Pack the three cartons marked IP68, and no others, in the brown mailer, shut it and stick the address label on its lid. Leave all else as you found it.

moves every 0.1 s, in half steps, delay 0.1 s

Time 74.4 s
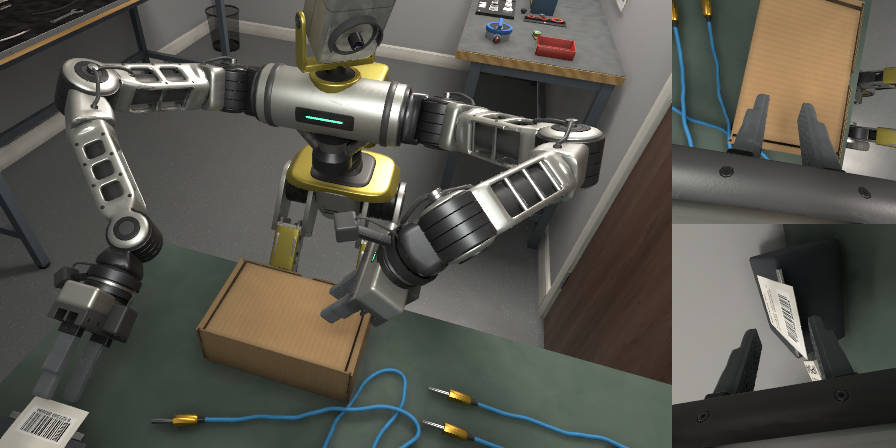C543 R423638312476539411510592538045e403592421 L505624341445582516528500596028e586589382

R498506484
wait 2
R500500500500500500460
R500500500500500500460
R500500500500500500460
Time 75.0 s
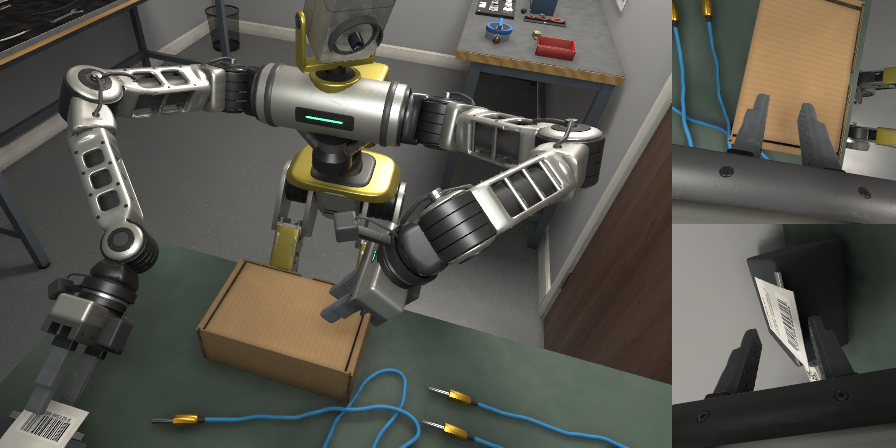C543 R422639309476539411510592538045e405594419 L505624341445582516528500596028e586589382

hold
R500500500500500500464
hold
R500496500
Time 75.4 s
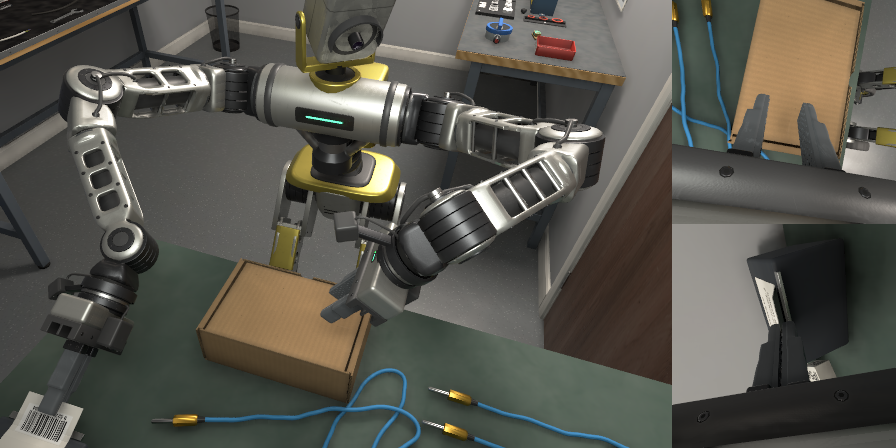C543 R422639309476539411510592538000e405594419 L505624341445582516528500596028e586589382

R501476504
R506454511e500468513
R526438520e507454515
R548434529502500499500
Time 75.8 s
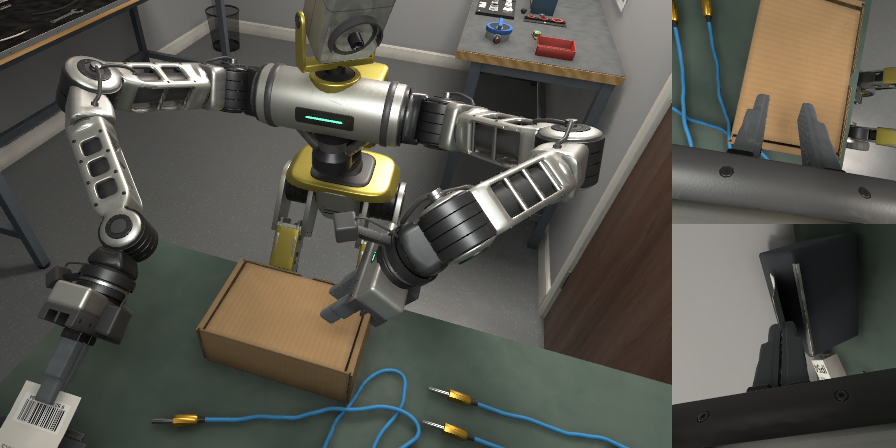C543 R423632310476539411510592538000e404591420 L505624341445582516528500596028e586589382

R569446540504500499500
R583460547504500499500
R588470553506502498500
R588476558506502498500e532460502
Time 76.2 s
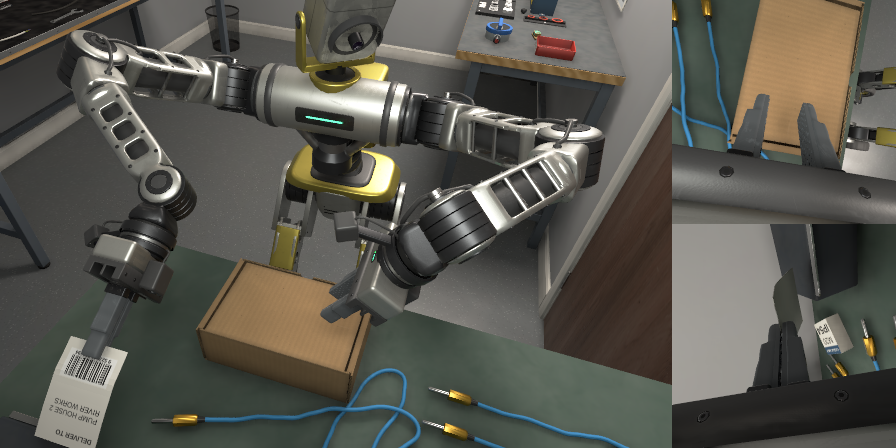C543 R441621321476542413511591541000e409580422 L505624341445582516528500596028e586589382

R585480560506500498500e537460502
R587482562507500499500
R585486563507502499500
R587490562506502498500
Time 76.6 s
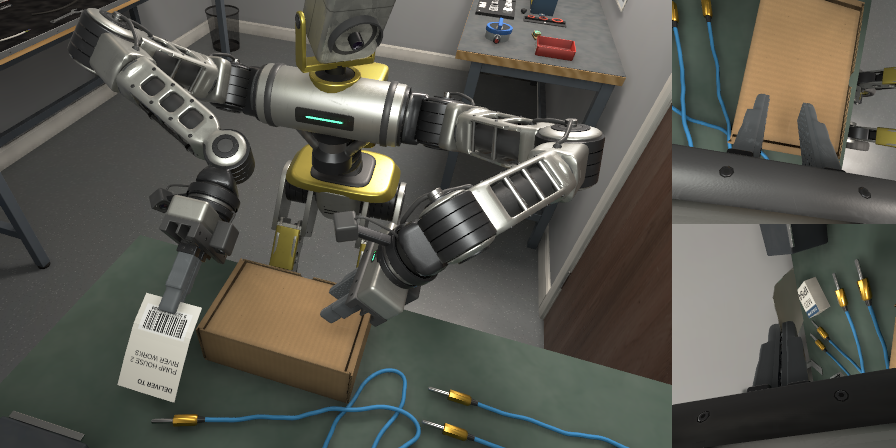C543 R458617333476546415512589544000e415573423 L505624341445582516528500596028e586589382

R587494562506500498500
R588500560506500498500
R588506558504502499500e567480491
R586514552504500499500e571484490
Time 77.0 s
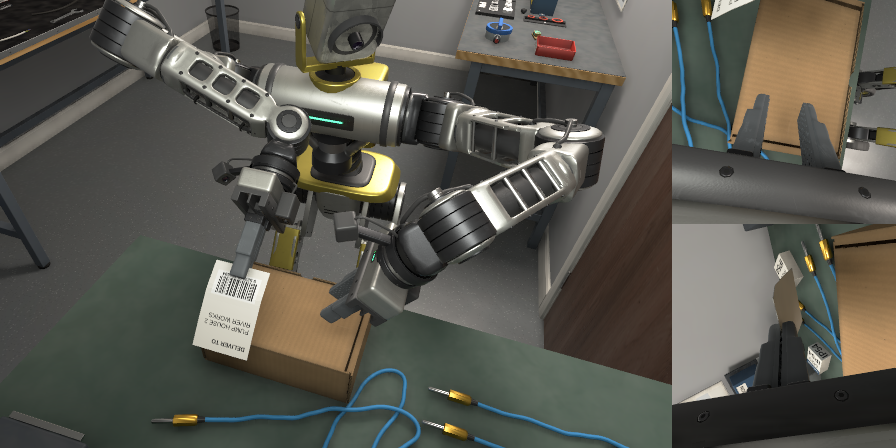C543 R477616346476550417514587548000e426568421 L505624341445582516528500596028e586589382

R572516540 L500500500
R553516525502500499500
R529510511
hold
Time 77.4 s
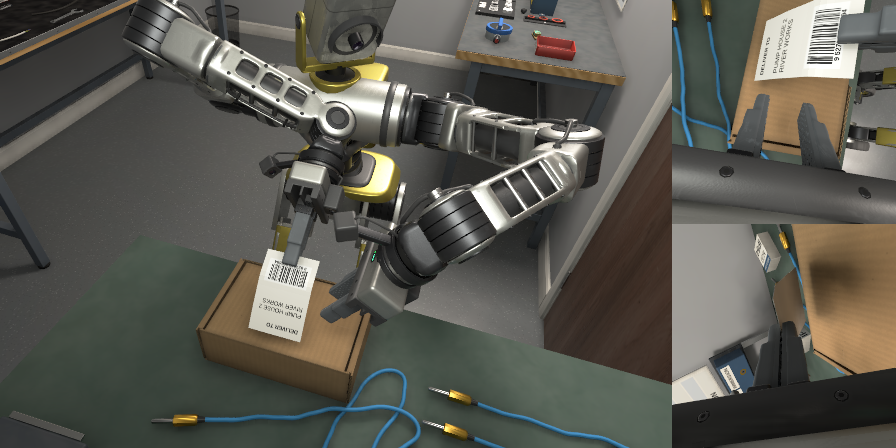C543 R492619354476551418514586549000e439566418 L505624341445582516528500596028e586589382

R500500500
hold
R500502500
R500514500
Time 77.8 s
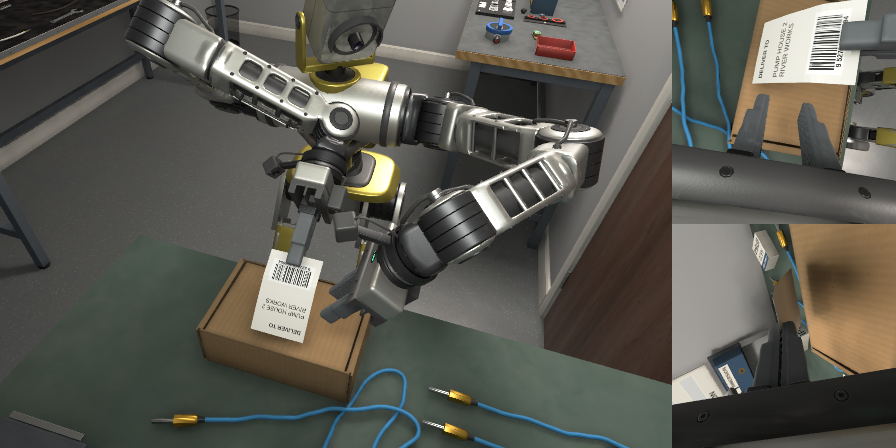C543 R492619354476551418514586549000e440566418 L505624341445582516528500596028e586589382

R500528503
R502532509
R504532515
R505532516
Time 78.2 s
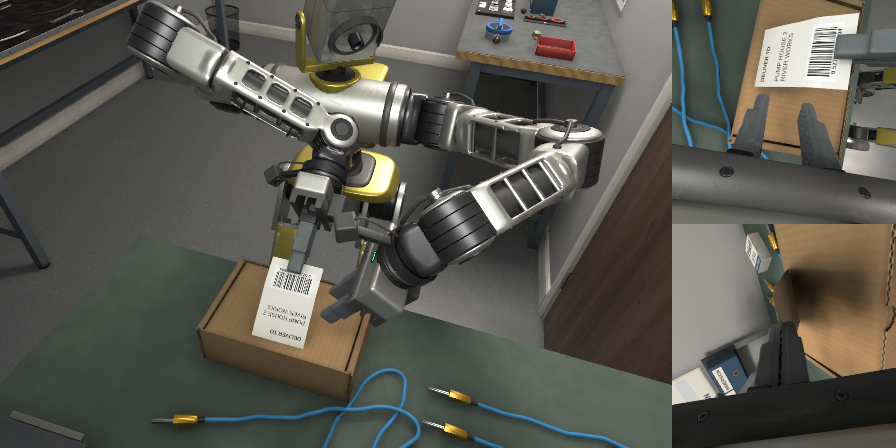C543 R492625355476551418514586549000e441568417 L505624341445582516528500596028e586589382

R505532516 L497500500
R503532513 L482506506
R501536512 L463512511
R501536507 L444520516
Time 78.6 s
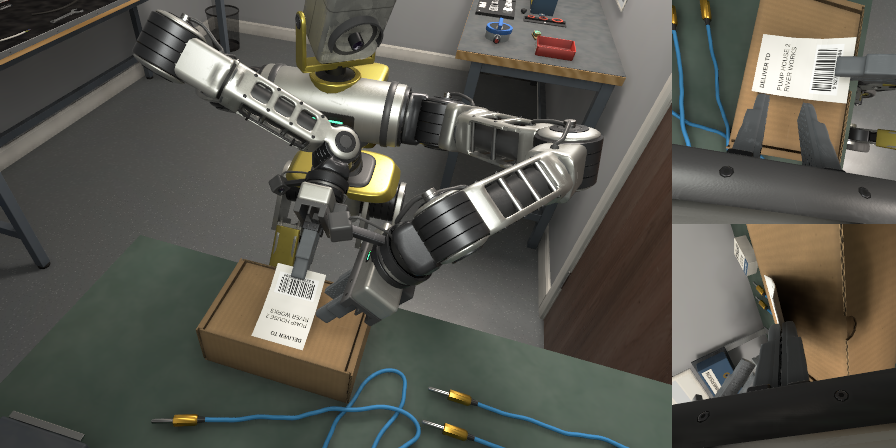C543 R493632358476551418514586549000e443570415 L503625341445582516528500596028e586589382

R501532504 L431524519e462496487
R501518502 L436530519e463496488
R501506502 L453534514
L475538507
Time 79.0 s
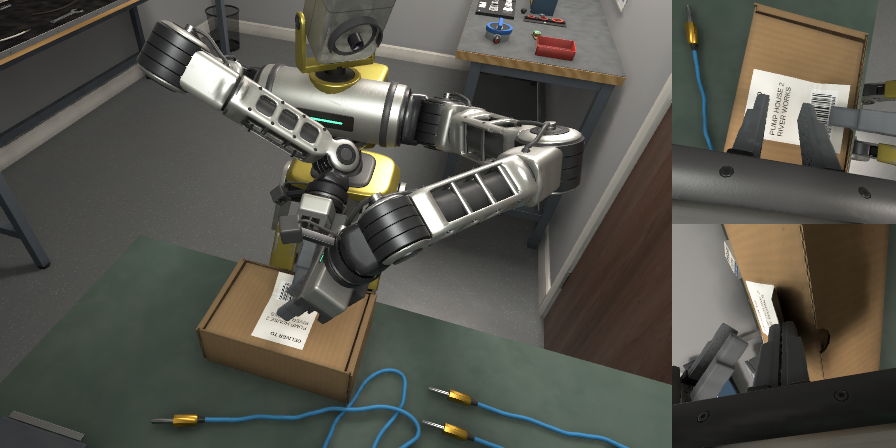C543 R493638359476551417514586549000e445573413 L489631345445582516528500596028e578589379

L491540502
L498534501
R502500499500500500514 L500524500
R499494496
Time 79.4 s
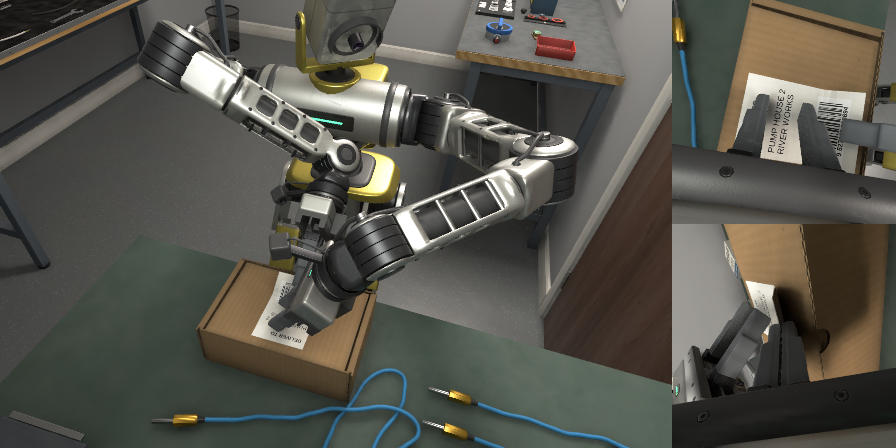C543 R493638359476551417514586549000e445573413 L487638346445582516528500596028e577592378

R498490494 L502504499
R498492494
L502504499502500499500
hold
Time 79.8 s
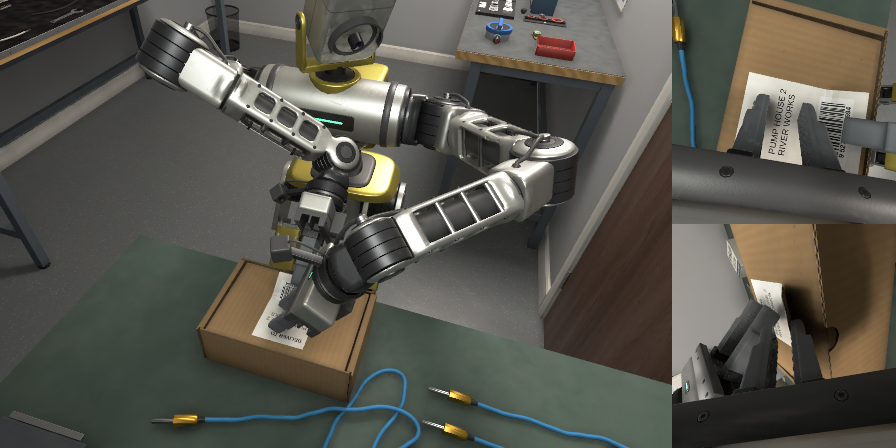C543 R493636358476551417514586549014e444572413 L487639346445582516528500596028e577593378

R501500502
R504500515
R508500529
R511500537
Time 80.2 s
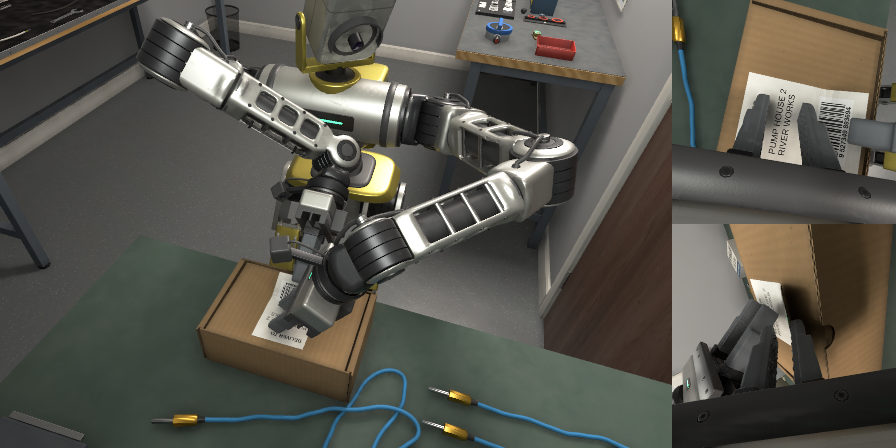C543 R494636360476551417514586549014e444572413 L487639346445582516528500596028e577593378

R510498535500500500512e513486507 L503500500
R507480522 L504484505
R504458512500500500523 L505470513
R502436509 L509474534
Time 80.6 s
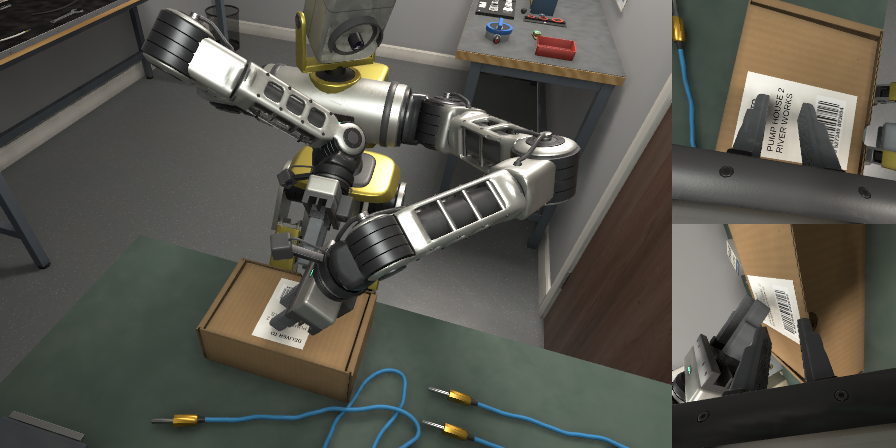C543 R496633367476551417514586549041e446570415 L488636347445582516528500596028e577592378

R502424509502502499512 L513492549
R503432508 L511508540
R501448504501500502500 L507518522
R500472503 L503522508
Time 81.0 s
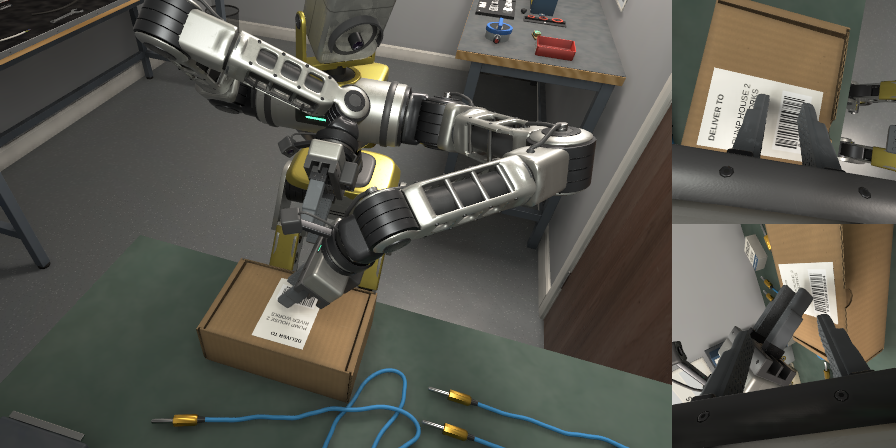C543 R496618368476552418515586550060e443564420 L490636355445582516528500596028e583590381

L500522503
L498516501
hold
hold
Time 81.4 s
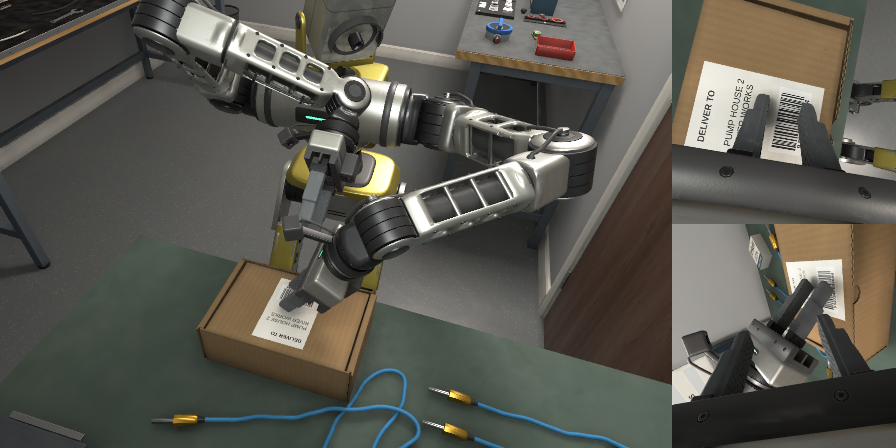C543 R496616369476552418514586550060e442563421 L490639356445582516528500596028e584591380

hold
hold
R500500497
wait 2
R499502498
hold
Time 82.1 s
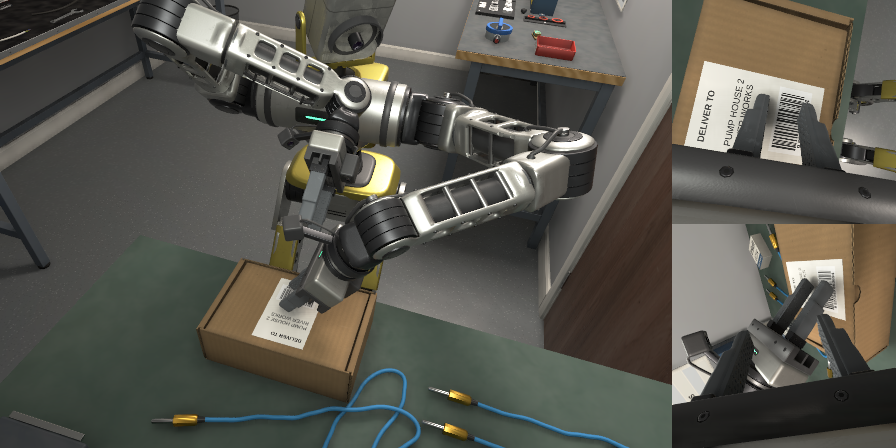C543 R496616368476552418514586550060e442563421 L490639356445582516528500596028e584591380

L500500500
L502484499
L506462498500500500511e501480507
L523442494e511476514
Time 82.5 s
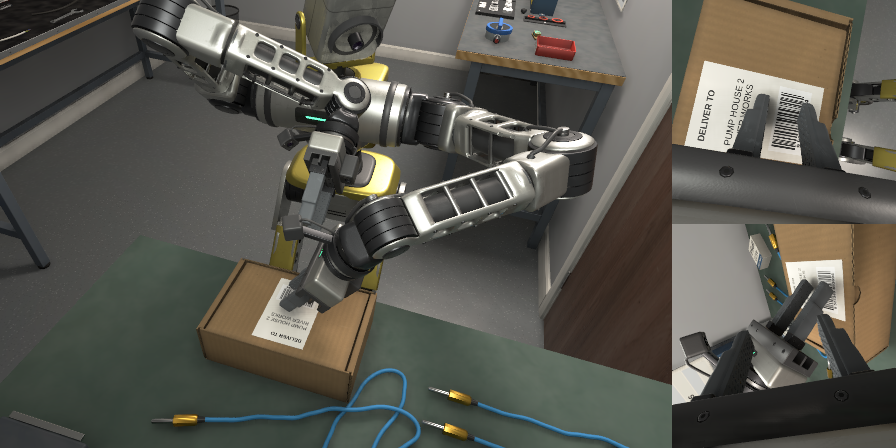C543 R496616368476552418514586550060e442563421 L490638355445582516528500596028e584591381

L544434488500500500523e522480518
L558434483
L560440483500500500507
L550454486
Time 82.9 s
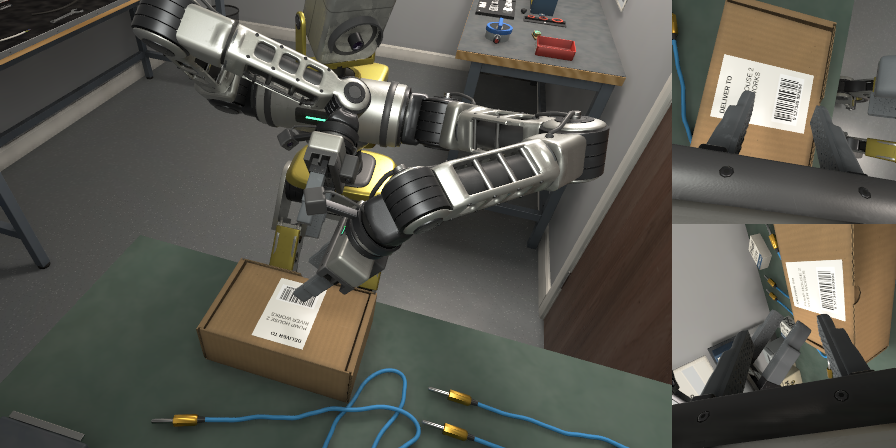C543 R496616368476552418514586550060e442563421 L498624353445582516528500596053e588587384

L537466489
R500500500 L521482494
hold
hold
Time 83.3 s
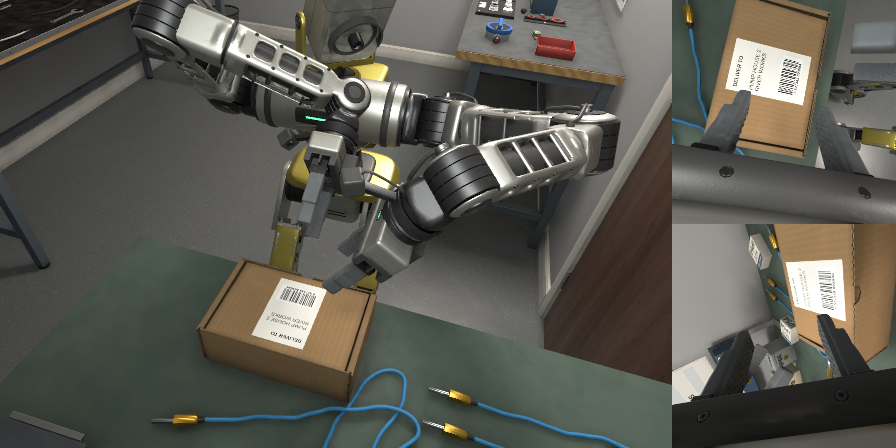C543 R496616368476552418514586550060e442563421 L507617351445582516528500596060e592586387

hold
hold
hold
hold
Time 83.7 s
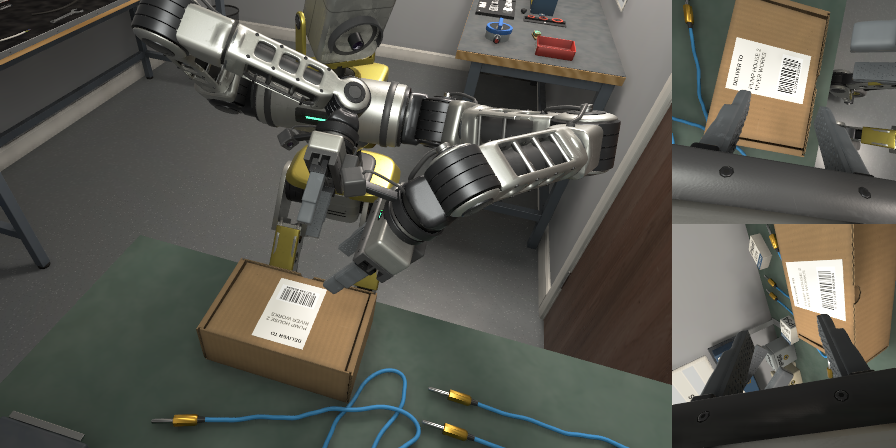C543 R496616368476552418514586550060e442563421 L507617351445582516528500596060e592586387

hold
hold
hold
hold
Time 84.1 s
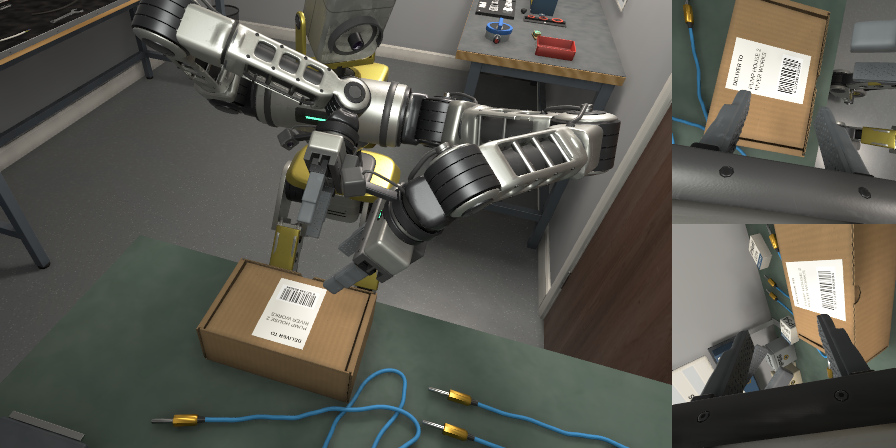C543 R496616368476552418514586550060e442563421 L507617351445582516528500596060e592586387

done
